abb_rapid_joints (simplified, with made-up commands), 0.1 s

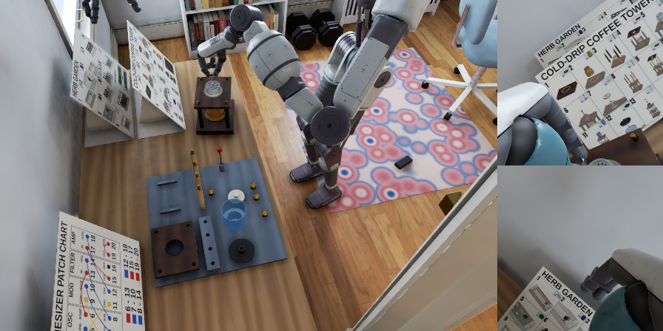R joints 93 45 -71 92 -121 78 -135, 817 -219 463, 0 0 -100, 100 0 0, 119, tips 21 -14 152, 30 130 154, 6 130 155. L joints 53 25 -61 123 19 -95 55, 557 -62 245, 5 0 -100, -97 25 -5, 0, tips 23 -46 153, 24 -73 155, 8 -56 79. Torso joints 557. Base. Camera 881 1011 1162, -24 -55 -80, -91 41 -1
T_ROB_R: MoveAbsJ [92.8,44.5,-70.9,91.9,-120.9,78.2,-134.7], v10, fine, tool0;
T_ROB_R: g_MoveTo 119.0;
T_ROB_R: Set_thumb [21.3,-13.6,151.9];
T_ROB_R: Set_index [29.9,129.6,153.6];
T_ROB_R: Set_middle [5.7,130.3,154.5];
T_ROB_L: MoveAbsJ [52.7,24.9,-60.7,123.1,19.3,-94.7,55.1], v10, fine, tool0;
T_ROB_L: g_MoveTo 0.0;
T_ROB_L: Set_thumb [22.7,-46.0,152.8];
T_ROB_L: Set_index [24.3,-73.0,154.8];
T_ROB_L: Set_middle [8.5,-55.6,79.0];
Set_torso [556.9];
Set_base [0.0,0.0,0.0];

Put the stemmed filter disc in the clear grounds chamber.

T_ROB_R: Set_thumb [21.2,-13.5,151.9];
T_ROB_R: Set_index [30.0,129.5,153.6];
T_ROB_R: Set_middle [5.7,130.2,154.5];
T_ROB_L: MoveAbsJ [51.4,25.2,-61.3,122.4,17.9,-93.0,55.1], v80, fine, tool0;
T_ROB_L: Set_thumb [24.8,-55.1,149.9];
T_ROB_L: Set_index [26.0,-63.7,152.0];
T_ROB_L: Set_middle [8.5,-54.8,79.6];
